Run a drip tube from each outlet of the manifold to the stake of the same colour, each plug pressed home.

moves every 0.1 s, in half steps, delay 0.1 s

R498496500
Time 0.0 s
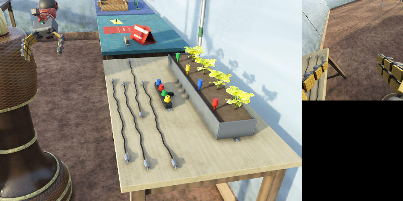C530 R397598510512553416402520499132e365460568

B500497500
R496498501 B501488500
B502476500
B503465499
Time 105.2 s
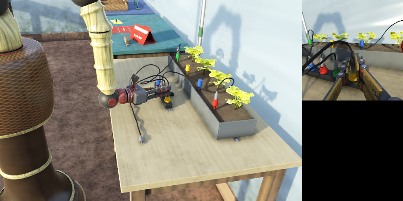C530 R523642529585510551551499414012e446533497

hold
hold
hold
R496502503500500502500
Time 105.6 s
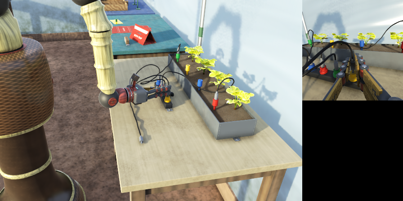C530 R523642529585509551552499414012e446533497

R496506503
R496508503
R494510503498500502500
hold
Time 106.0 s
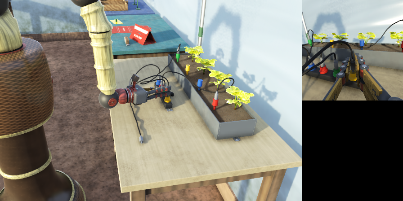C530 R523642529585509551551499414012e446534497

hold
R494514501499500504500
R492522501499500506500
R490526502499500506500
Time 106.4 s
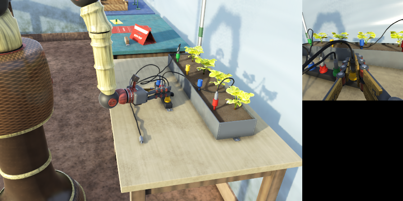C530 R523643529585510551552499414012e446534497

R490530502497500509500
R488534502
R488534504496500511500
R488534504
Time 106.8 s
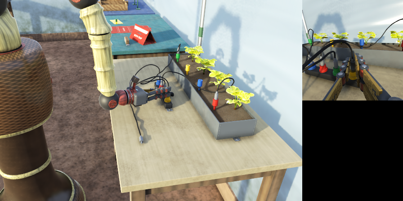C530 R523644529585509552552499415012e446536497

R488534504
hold
hold
R488530504
R488532504
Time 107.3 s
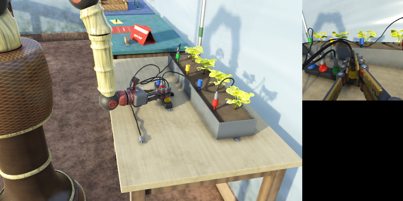C530 R523645529585509552552499415012e446536497

R490524502497500509500
R494512501499500504500
R496502503498502502500
R498492502498502500500
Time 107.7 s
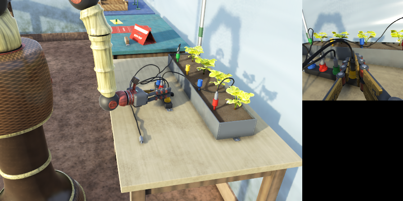C530 R523645529585509552552499415012e446537497

R498490500
hold
R500490500
hold
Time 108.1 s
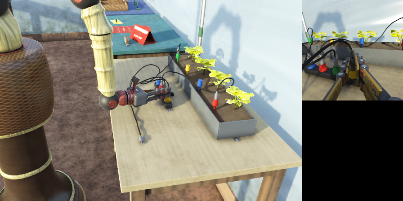C530 R523645529585510551551499414012e446535497

R498490500502500498510
R498494500502500498509
R498496500500500500513
R498498500
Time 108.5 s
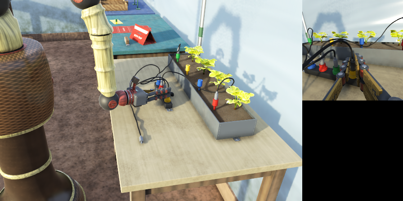C530 R523645529585509551552499414012e446535497

hold
hold
hold
hold
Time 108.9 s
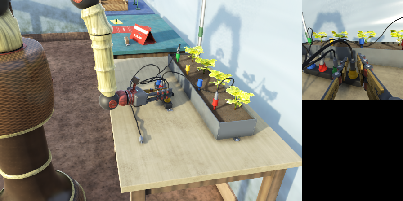C530 R523645528585510551551499414025e446535497

R494496499
R480494491
R463490481500504500500
R439480469500506500500
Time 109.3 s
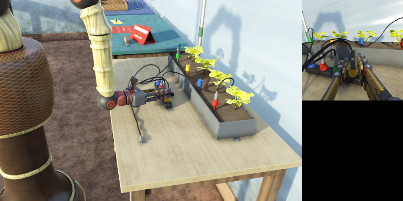C530 R520644527586510551551499414025e445535496

R421470461500506500500
R409452463496504499500
R405438474488498498505
R418438492471486498500
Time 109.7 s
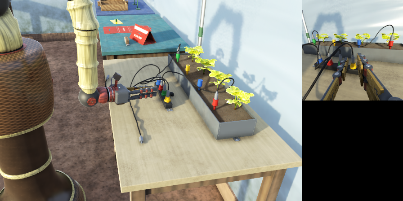C530 R500635518587512547548495412025e437523486

R436448508455474497500
R452456519449466496500
R457462525447462498500
R460468528449458498500
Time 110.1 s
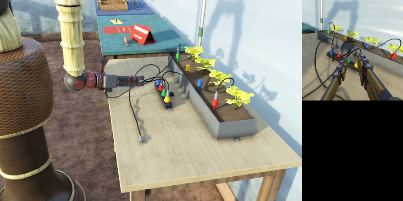C530 R490627521578527556562469428030e429507484

R462470532451456495500
R465474534452454493500
R467476535454452493500
R467480537456450492500
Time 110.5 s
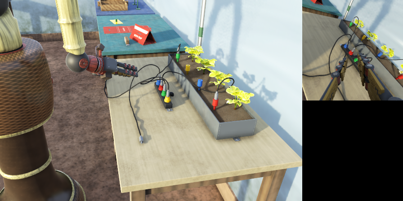C530 R482621528560546565577446466030e422489490

R468482539458450492500
R468484541462450492500
R470486543464448489500
R470488543466446487500
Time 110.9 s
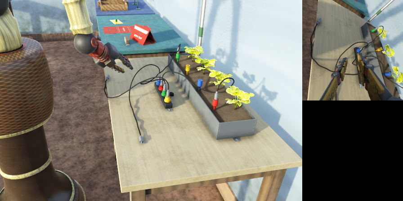C530 R474618538537565566576437519030e416475502

R470490543468444487500
R470492545470444486500
R471494547472444486500
R469498549474444486500
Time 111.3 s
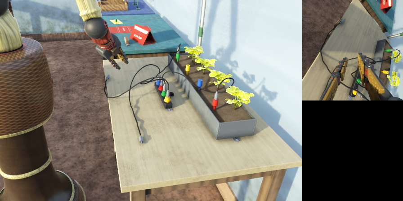C530 R469617546520576562555439557030e414470509

R469500549476444486500
R471502551478444485500
R471502551479444483500
R471506551481442483500
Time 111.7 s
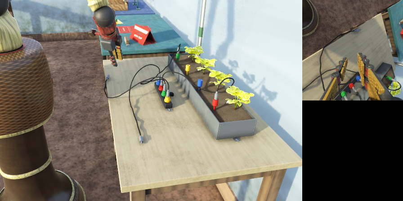C530 R463618557505585552518448584030e412467520

R469508551483442484500
R470512553483442484500
R472516553483442482500
R472518553485442482500
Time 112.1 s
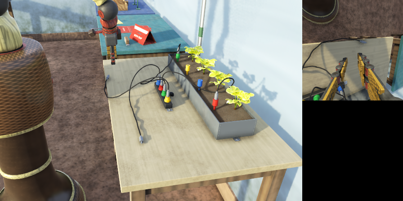C530 R457621569496592540473461588030e411466532

R472520553487442484500
R474524553487442484500
R474530553487442484500
R472536553487442484500
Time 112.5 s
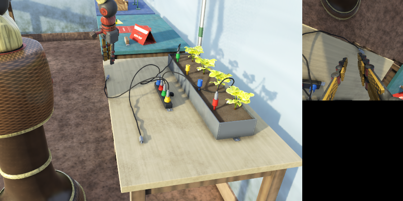C530 R451627580493596527433476570030e410468544

R474542553489442483500
R477548550489444483500
R476556544489446483500
R481560537490452485500
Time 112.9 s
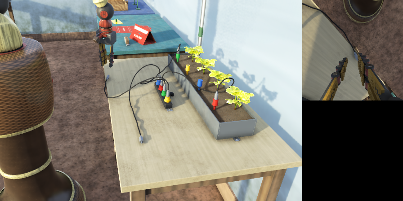C530 R445640593497599513405493531030e411476561

R486560526492462489500
R490552514497476492500
R495540505499488496500
R498526500
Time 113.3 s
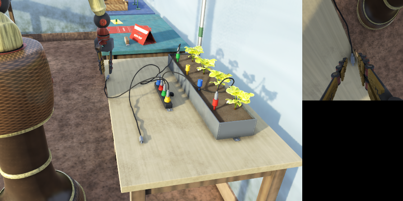C530 R443651598500600508401499512030e413483569

R500516498
R498506498500500500500
hold
R500496498
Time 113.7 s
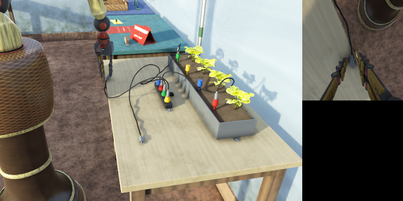C530 R443654598501600508401500511030e415487571

hold
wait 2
R499496496
R501498494
hold
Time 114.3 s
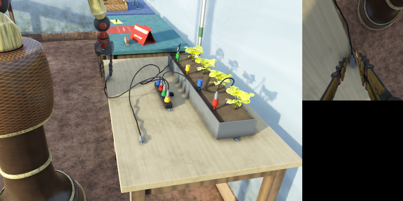C530 R443654598501600508401500511030e415487571

hold
R500496498
hold
R498500498504500499492e508506499
R497506496510500498500
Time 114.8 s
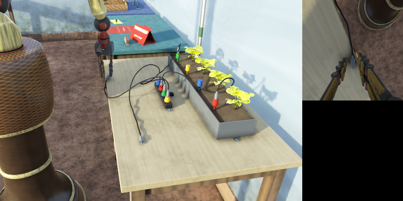C530 R444654598501600508401500511030e415487571

R499512494512500498500
R499514494510500498500e500526484
R499514496
R500512498
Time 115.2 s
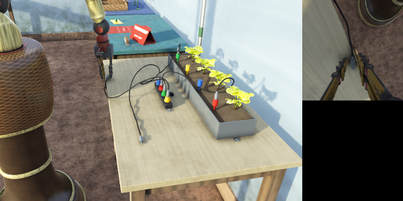C530 R443657597502599515401500511028e414490567

R500508500500498500478
hold
R497498496
hold
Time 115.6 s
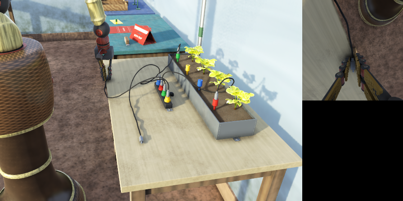C530 R444660598501599515400500510014e414493567

hold
hold
R508488499500502500500
R520476501
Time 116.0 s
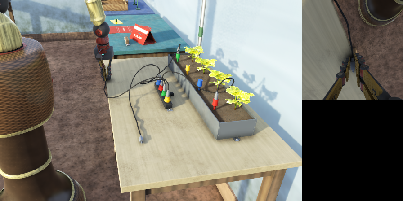C530 R444659597501599515400500510012e414493567

R539456504500504500500
R555442506500506500500
R567436504494504503500
R571438501484500504500
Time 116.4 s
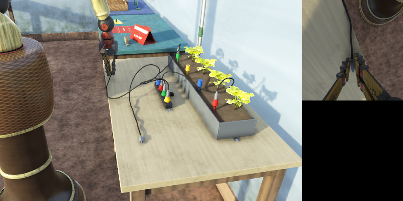C530 R453649599502599515401500513012e419484567

R577438498475494506500
R584438493463488508500
R589436488455482507500
R595438486452478503500
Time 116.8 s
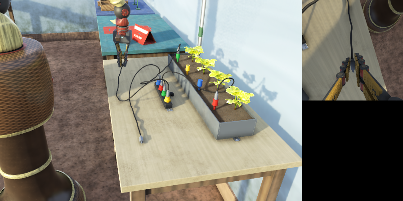C530 R468638599497600498400497509012e422482569

R597442483453474497500
R594448482456468492500
R590452482458464488500
R588458481459460482500
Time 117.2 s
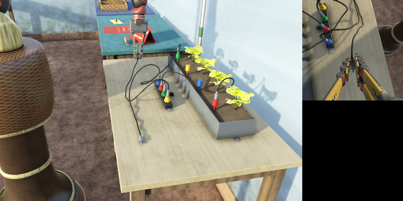C530 R492624595503592461401498488012e426491578

R586464483462458477500
R582470483464456475500
R578476480466454475500
R572480481466454473500
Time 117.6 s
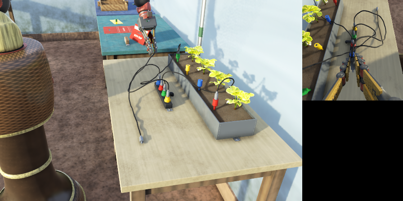C530 R509618592527578444408505462012e426495582

R568482484467454469500
R565488486467454469500
R561494487469454468500
R558496485471456466500
